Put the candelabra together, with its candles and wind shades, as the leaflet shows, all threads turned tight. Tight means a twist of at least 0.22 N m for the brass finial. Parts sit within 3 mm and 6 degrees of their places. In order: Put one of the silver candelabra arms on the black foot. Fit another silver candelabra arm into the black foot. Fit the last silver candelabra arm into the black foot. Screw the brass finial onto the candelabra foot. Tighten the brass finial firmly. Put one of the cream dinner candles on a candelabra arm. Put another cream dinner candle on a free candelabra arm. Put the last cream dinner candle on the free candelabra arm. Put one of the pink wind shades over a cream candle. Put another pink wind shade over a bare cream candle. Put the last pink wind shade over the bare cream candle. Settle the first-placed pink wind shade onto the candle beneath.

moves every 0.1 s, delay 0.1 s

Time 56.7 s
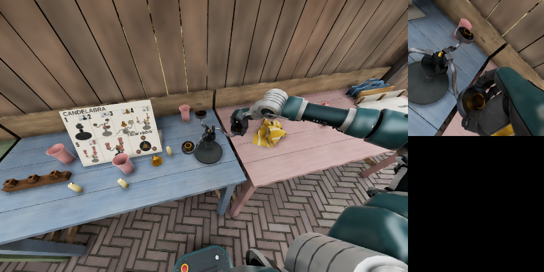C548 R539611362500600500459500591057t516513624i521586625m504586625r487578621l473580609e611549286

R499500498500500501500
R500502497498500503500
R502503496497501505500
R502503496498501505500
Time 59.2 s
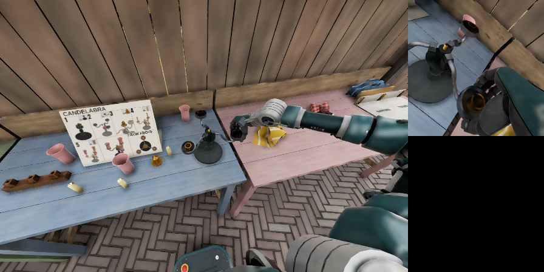C548 R539620361494600496459501591061t516510624i521587625m503587626r487577622l473580609e611551285

R499497499t500498500i500503500m500503500r500504500l500504500
R499495499t500490499i500508500m500508500r500511500l501507500
R499490498t500488500i500512500m501511500r500515500l501510499
R494481498t500491500i500508500m501508500
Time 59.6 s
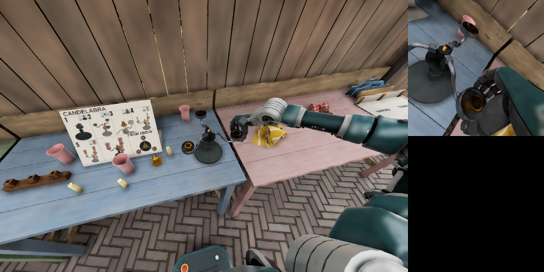C548 R539618361493600496459501591074t516504624i521594626m503593626r487586622l473588609e612551285

R486471497t500497500i500501500m501502500l500505498
R468469496i500497500m500498500l499504499e489486515
R449475495500500499500t500501500i500496500m500496500e479480528
R436484494l499501500e468479538
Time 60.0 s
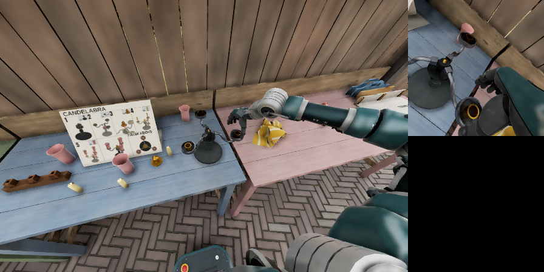C548 R533609361493600496460501591084t515498624i521597626m504598626r487595622l473594607e609548287

R432492494501500499500e461483541
R432498493501500499500e455486541
R432502492501500499500e450489540
R432505493501500499500e446492537
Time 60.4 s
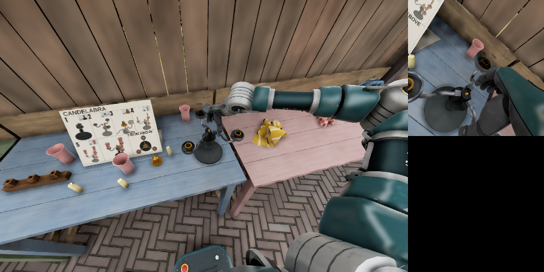C548 R507605358495600497460501591081t515499624i521595626m504595626r487595622l472595607e594540304

R432507493501500499500l500501500e442496534
R433510493501500499500e438501530
R434513493501500499500e438504525
R434516494e436508520
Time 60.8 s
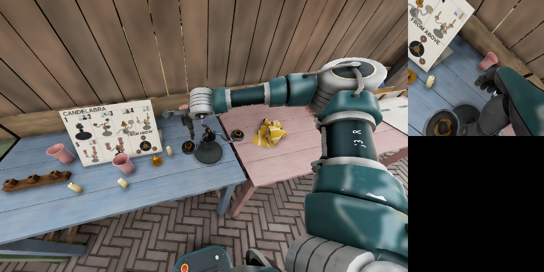C548 R479608356497600498460501592081t515499624i521595626m504595626r487595622l472595607e570537318

R435518494501500499500
R437523493
R439528493501500499500
R447537495
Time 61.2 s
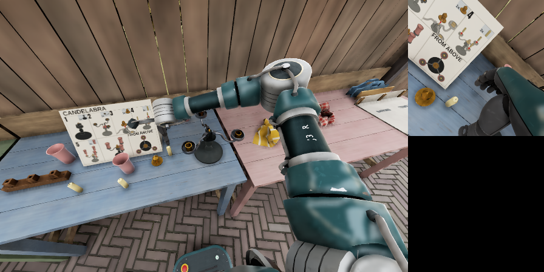C548 R449617353499600499460501592081t515499624i521595626m504595626r487595622l472594607e537544325

R458547496
R475551497502500500500
R490549498
R499538499
